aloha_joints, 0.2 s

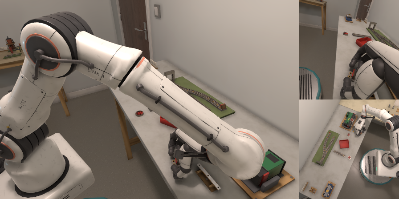R joints 58 36 93 1 107 -148, 386 -295 14, -22 34 -91, 65 75 13, 21, tips 24 37 155, 24 96 157, 9 62 105, -14 57 94, -31 56 85. Torso joints 456. Base. Camera 67 -578 541, 56 64 -54, 71 -70 -8
[1.009, 0.636, 1.622, 0.010, 1.871, -2.578, 0.15, 0.024, 0.037, 0.155, 0.024, 0.096, 0.157, 0.009, 0.062, 0.105, -0.014, 0.057, 0.094, -0.031, 0.056, 0.085, 0.456, 0.000, 0.000, 0.000]

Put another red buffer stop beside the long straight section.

[1.014, 0.641, 1.633, 0.034, 1.843, -2.566, 0.08, 0.025, 0.045, 0.155, 0.025, 0.091, 0.157, 0.009, 0.062, 0.106, -0.014, 0.057, 0.094, -0.030, 0.056, 0.085, 0.456, 0.000, 0.000, 0.000]
